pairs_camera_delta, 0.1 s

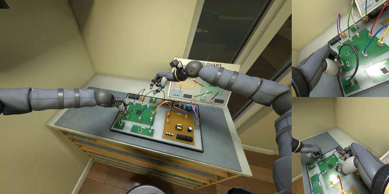R 42 -41 598, -55 75 38, -42 -63 65, 16, tips 15 25 124, 15 69 125, 6 43 74, -10 40 66, -21 39 60. L -130 89 664, 9 77 63, -23 63 -74, 4, tips 15 -34 124, 16 -61 125, 7 -45 63, -10 -42 56, -22 -41 51. Base. Camera 625, 0 -70 -71

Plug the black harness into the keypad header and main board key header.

R: position x=+16 y=-20 z=+13 rotation rx=+0.0 ry=-4.9 rz=-2.2 grip=+1 thumb thumb_x=+0 thumb_y=+0 thumb_z=+0 index index_x=+0 index_y=-1 index_z=+0 middle middle_x=+0 middle_y=+0 middle_z=+0 ring ring_x=+0 ring_y=+0 ring_z=+0 little little_x=+0 little_y=+0 little_z=+0 | L: position x=+9 y=+7 z=+3 rotation rx=+0.0 ry=+0.1 rz=+0.0 grip=-4 thumb thumb_x=+1 thumb_y=-11 thumb_z=-3 index index_x=+2 index_y=+10 index_z=-3 ring ring_x=+0 ring_y=+1 ring_z=+0 little little_x=+0 little_y=+0 little_z=+0 | base forward=+0 left=+0 turn_left=+0.0
